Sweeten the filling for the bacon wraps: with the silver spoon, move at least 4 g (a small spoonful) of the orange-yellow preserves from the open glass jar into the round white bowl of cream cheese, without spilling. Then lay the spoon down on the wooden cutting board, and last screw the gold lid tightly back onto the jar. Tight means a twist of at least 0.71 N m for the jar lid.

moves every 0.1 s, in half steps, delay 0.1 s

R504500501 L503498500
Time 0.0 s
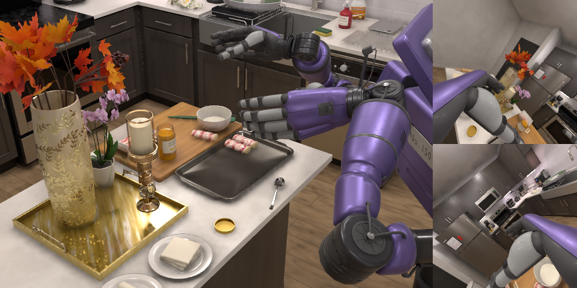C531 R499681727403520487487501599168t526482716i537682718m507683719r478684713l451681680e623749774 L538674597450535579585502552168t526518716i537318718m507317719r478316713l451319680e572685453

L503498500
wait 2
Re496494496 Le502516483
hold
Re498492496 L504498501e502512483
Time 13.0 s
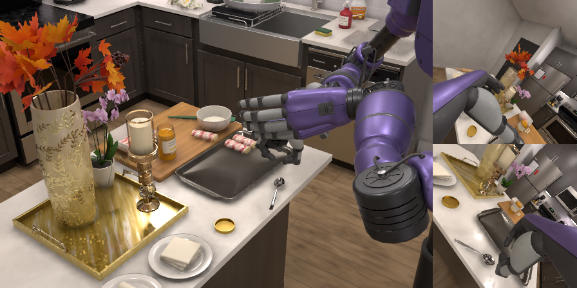C531 R555764648500599515405495531009t529557696i531608698m510576629r483570616l463569604e640710737 L538673597450535579585502552168t526518716i537318718m507317719r478316713l451319680e583648444

R522514482498494490500
Rm500500501
hold
hold
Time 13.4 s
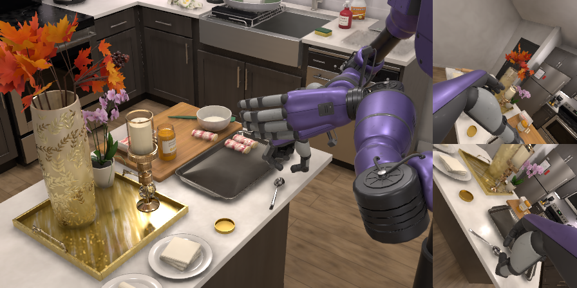C531 R559767645504599516404500528009t529557696i531608698m510576630r483570616l463569604e640711735 L538674597451535579585502552168t526518716i537318718m507317719r478316713l451319680e583648444

hold
hold
R503498500
hold
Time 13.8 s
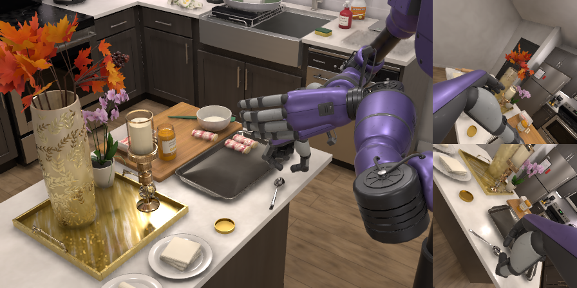C531 R559767645505599515404500528009t529557696i531608698m510576630r483570616l463569604e641711736 L538674597451535579585502552168t526518716i537318718m507317719r478316713l451319680e583648444

hold
hold
R491514486
R477530471
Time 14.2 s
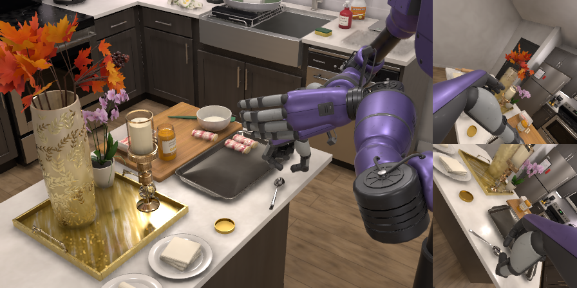C531 R559767645505599515404500528009t529557696i531608698m510576630r483570616l463569604e640712734 L538673597451535579585502552168t526518716i537318718m507317719r478316713l451319680e583648444

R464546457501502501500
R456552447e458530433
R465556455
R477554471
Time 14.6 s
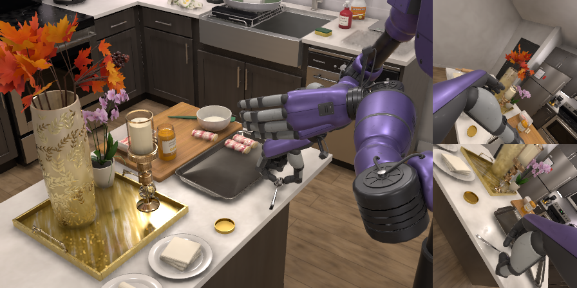C531 R550778635505599516404500529009t529557696i531608698m510576630r483570616l463569604e635718723 L538674596450535579585502552168t526518716i537318718m507317719r478316713l451319680e583649445

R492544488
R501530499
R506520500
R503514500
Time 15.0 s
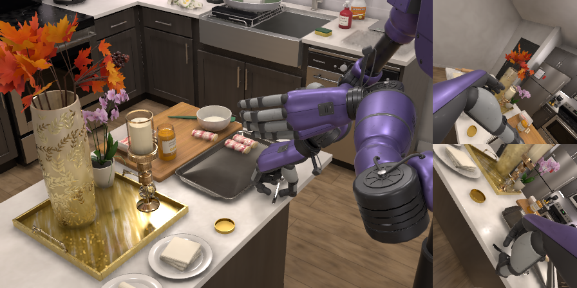C531 R548787633505599516404500529009t529557696i531608698m510576630r483570616l463569604e636719721 L538673597451535579585502552168t526518716i537318718m507317719r478316713l451319680e583648444

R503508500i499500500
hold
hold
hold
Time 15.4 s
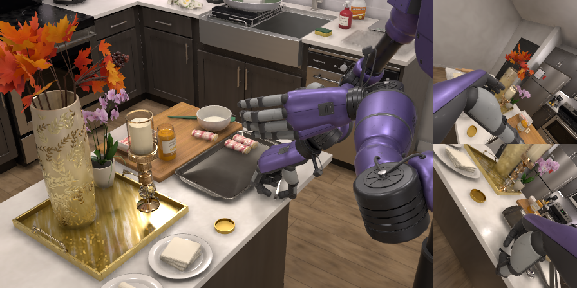C531 R548787633504599515404499529008t529557696i531607697m510576630r483570616l463569604e637719721 L538673597451535579585502552168t526518716i537318718m507317719r478316713l451319680e583648444

R504492504500500500500t501499500
R508480512i500501502m499500500e482494502
R512480532i500500501e490484520
R518488549i501499500e500478535
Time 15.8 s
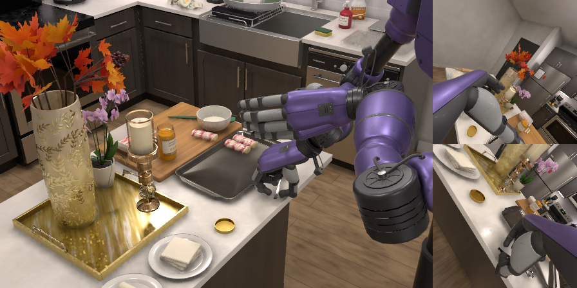C531 R549785635503599515404499529009t529556696i531608699m510576630r483570616l463569604e638718725 L538674597451535579585502552168t526518716i537318718m507317719r478316713l451319680e583649444

R523498558e509476543
R521502557e509476541
R515508540t500501500m499500500
R508512521i501500500
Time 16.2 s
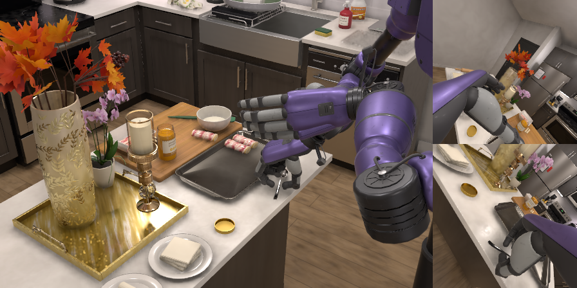C531 R553785646503599515404499529009t529556696i532607698m509576630r483570616l463569604e643712736 L538673597451535579585502552168t526518716i537318718m507317719r478316713l451319680e583648444

R505514507
R503512500m499500500
R503508500
hold
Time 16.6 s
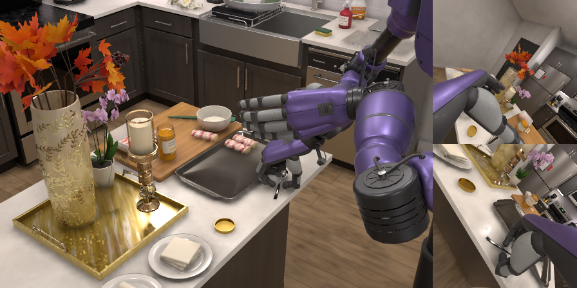C531 R553787648504599515404499529008t530557696i533607698m509576630r483570616l463569604e644712736 L538674597451535579585502552168t526518716i537318718m507317719r478316713l451319680e583648444

Ri499501501
hold
Rt500504500i499497501m501500500
R506502500t500505500i500496501
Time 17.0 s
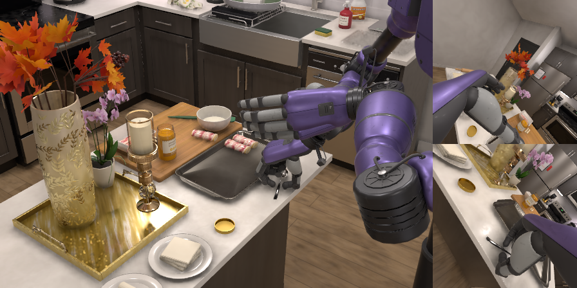C531 R553787647503599515404499529008t530557696i533607697m508576630r483570616l463569604e644712736 L538674597451535579585502552168t526518716i537318718m507317719r478316713l451319680e583648444

R506500500m500501500
Rt500503500i501495500
Rt500502500i501495500
Rt500503500i501495500
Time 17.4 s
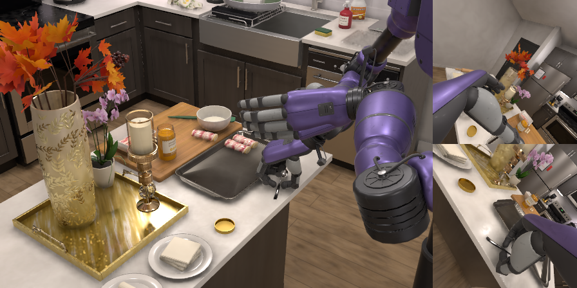C531 R553787647503599515404499529001t530562696i533603698m509576629r483570616l463569604e644712736 L538674597451535579585502552168t526518716i537318718m507317719r478316713l451319680e583648444

Rt500503500i501495500
R503502500t500504500i501495500
Rt499504499i500496500
Rt500499499i499500500
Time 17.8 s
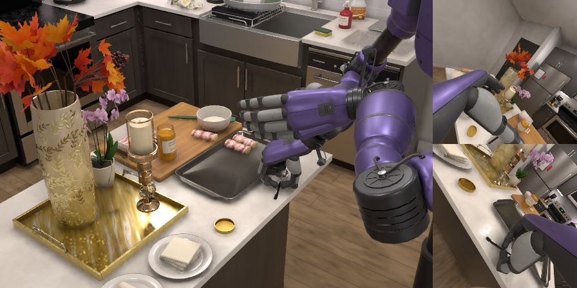C531 R553787648504599515404499529000t530566696i534597698m509576629r483570616l463569604e643712736 L538673597451535579585502552168t526518716i537318718m507317719r478316713l451319680e583648444

Rt500501499i499499499m501500499r500500499l500500499
Rt500502499i499497499m501499494r500500495l501500495
Ri499497499r500500495
Rt500503499m501500494r500500495l501501496
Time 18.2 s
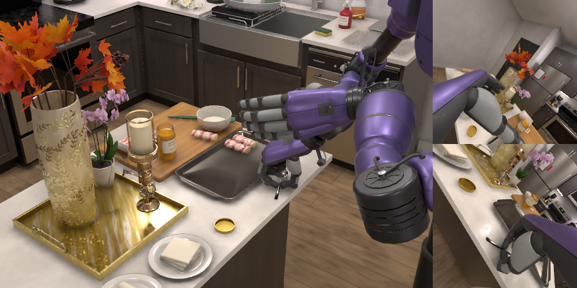C531 R553787647504599515404499529000t529566695i533596697m510576626r483570612l463569601e643712736 L538674597451535579585502552168t526518716i537318718m507317719r478316713l451319680e583648444

Ri500498499m501500494r500501495l501501496
Rm501500495r500501495l501501496
Ri500498499m501500495r500501495l501501496
Ri499498499m501501495r500501495l500501496
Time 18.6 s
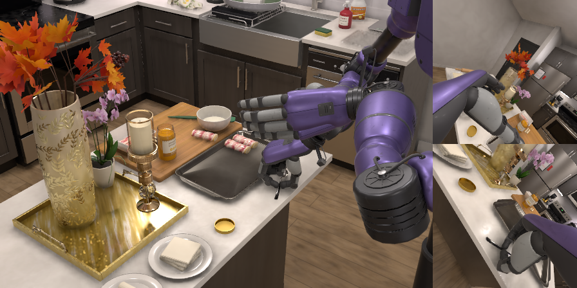C531 R553787647504599515404499529000t529566695i533595697m511576619r483571606l463570596e643712736 L538673597451535579585502552168t526518716i537318718m507317719r478316713l451319680e583648444

hold
R501498501m500501498r499502498l500501498
R501490501m499500503r499502502l501500502
R501478501m499500505r499501504l501499504
